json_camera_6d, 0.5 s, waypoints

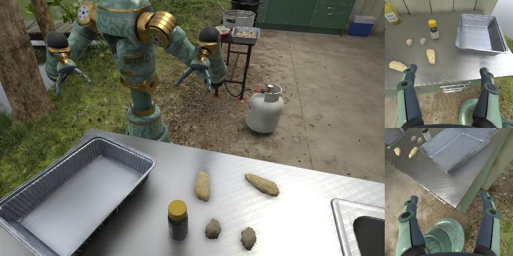R -380 -133 750, 41 90 -16, -90 37 -21, 83, tips 0 -50 96, 0 49 97. L 1 -119 666, -30 91 -28, -92 -20 33, 83, tips 0 50 96, 0 -49 97. Camera 1436, 1 -79 -62
{"right": {"position": [-0.380, -0.133, 0.750], "rotation": [0.132, -0.234, -0.963, -0.902, 0.374, -0.215], "gripper": 0.083, "thumb": [0.000, -0.050, 0.096], "index": [0.000, 0.049, 0.097]}, "left": {"position": [0.001, -0.119, 0.666], "rotation": [-0.247, -0.359, -0.900, -0.921, -0.202, 0.334], "gripper": 0.083, "thumb": [0.000, 0.050, 0.096], "index": [0.000, -0.049, 0.097]}}

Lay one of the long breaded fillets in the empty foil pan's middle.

{"right": {"position": [-0.380, -0.099, 0.776], "rotation": [0.133, -0.235, -0.963, -0.902, 0.373, -0.216], "gripper": 0.083, "thumb": [0.000, -0.049, 0.096], "index": [0.000, 0.049, 0.097]}, "left": {"position": [0.000, -0.085, 0.692], "rotation": [-0.248, -0.361, -0.899, -0.921, -0.200, 0.334], "gripper": 0.083, "thumb": [0.000, 0.050, 0.096], "index": [0.000, -0.049, 0.097]}}
